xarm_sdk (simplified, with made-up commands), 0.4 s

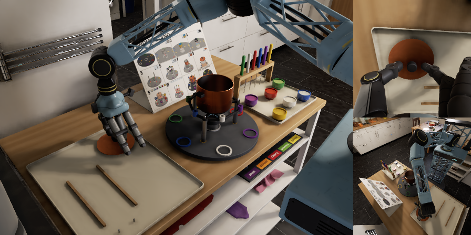R 811 140 47, -4 1 -100, -99 9 4, 46, tips 0 -36 176, 30 123 158, 0 34 178, -30 124 158. Camera 71 637 727, 55 -61 -57, -74 -67 0
arm.set_servo_cartesian([810.6, 140.1, 47.4, 177.6, 0.3, -95.2])
arm.set_gripper_position(257)
arm.move_thumb(0.0, -35.7, 175.8)
arm.move_index(30.3, 123.3, 158.3)
arm.move_middle(0.0, 33.5, 177.8)
arm.move_ring(-30.3, 124.1, 157.6)

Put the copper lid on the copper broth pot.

arm.set_servo_cartesian([810.7, 140.2, 47.2, 177.6, 0.3, -94.7])
arm.set_gripper_position(104)
arm.move_thumb(0.0, -20.3, 175.7)
arm.move_index(30.3, 125.5, 156.8)
arm.move_middle(0.0, 18.9, 177.8)
arm.move_ring(-30.3, 125.4, 157.0)
